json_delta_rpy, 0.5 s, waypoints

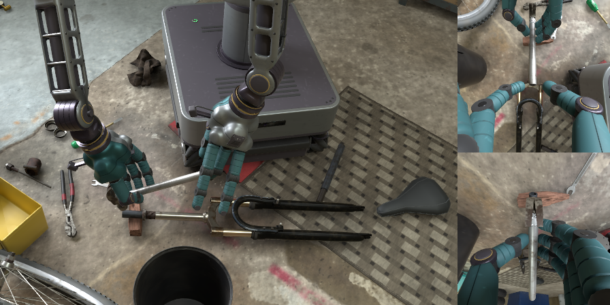R 478 -431 179, 4 37 -93, -99 11 0, 17, tips 0 -25 231, 37 21 235, 0 20 234, -37 19 234. L 505 -232 312, -7 -36 -93, -99 14 2, 40, tips 0 35 232, 37 -164 207, 0 -33 234, -37 -164 207. Camera 1372 -420 1402, -62 18 -76, 20 98 7

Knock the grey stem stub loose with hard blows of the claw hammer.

{"right": {"position": {"x": -0.1, "y": -4.5, "z": -15.0}, "rotation": {"roll": -1.2, "pitch": 0.0, "yaw": -0.1}, "grip": 0.01, "thumb": {"thumb_x": 0.0, "thumb_y": 18.3, "thumb_z": -7.2}, "index": {"index_x": 0.0, "index_y": -10.5, "index_z": -4.0}, "middle": {"middle_x": 0.0, "middle_y": -9.3, "middle_z": -3.5}, "ring": {"ring_x": 0.0, "ring_y": -8.9, "ring_z": -3.8}}, "left": {"position": {"x": 1.7, "y": -5.2, "z": -16.7}, "rotation": {"roll": -0.5, "pitch": -1.0, "yaw": 0.5}, "thumb": {"thumb_x": 0.0, "thumb_y": 0.1, "thumb_z": 0.0}, "index": {"index_x": 0.0, "index_y": -0.1, "index_z": 0.2}, "middle": {"middle_x": 0.0, "middle_y": -0.1, "middle_z": -0.1}, "ring": {"ring_x": 0.0, "ring_y": 0.4, "ring_z": -0.2}}}
